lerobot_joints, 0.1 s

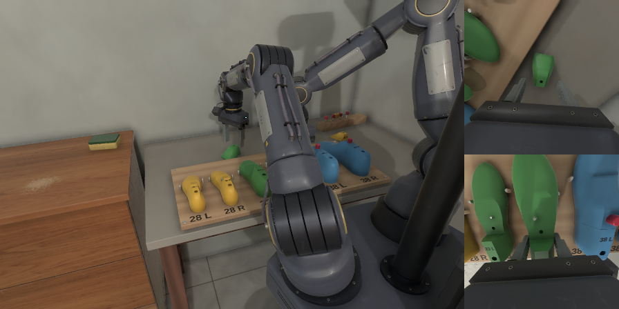R joints -37 31 2 110 -20 54 63, 349 -1 74, -1 0 -100, -17 -99 0, 48. L joints -31 62 -32 55 9 72 120, 613 64 54, 0 1 -100, 94 35 0, 63. Torso joints 403. Base. Camera -195 458 499, 79 -38 -49, -45 -89 -3
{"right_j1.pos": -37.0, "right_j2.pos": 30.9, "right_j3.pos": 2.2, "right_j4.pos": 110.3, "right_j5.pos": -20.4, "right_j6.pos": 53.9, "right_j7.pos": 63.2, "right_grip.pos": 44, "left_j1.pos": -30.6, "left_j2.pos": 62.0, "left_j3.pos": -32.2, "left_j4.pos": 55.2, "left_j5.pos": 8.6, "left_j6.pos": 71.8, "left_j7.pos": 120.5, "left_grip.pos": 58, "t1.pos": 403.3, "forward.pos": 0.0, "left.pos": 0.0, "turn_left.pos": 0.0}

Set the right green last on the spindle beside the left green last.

{"right_j1.pos": -37.0, "right_j2.pos": 31.2, "right_j3.pos": 1.9, "right_j4.pos": 110.7, "right_j5.pos": -20.8, "right_j6.pos": 53.1, "right_j7.pos": 63.4, "right_grip.pos": 35, "left_j1.pos": -29.9, "left_j2.pos": 62.1, "left_j3.pos": -31.2, "left_j4.pos": 55.1, "left_j5.pos": 8.2, "left_j6.pos": 71.6, "left_j7.pos": 117.2, "left_grip.pos": 58, "t1.pos": 403.4, "forward.pos": 0.1, "left.pos": 0.0, "turn_left.pos": 0.0}
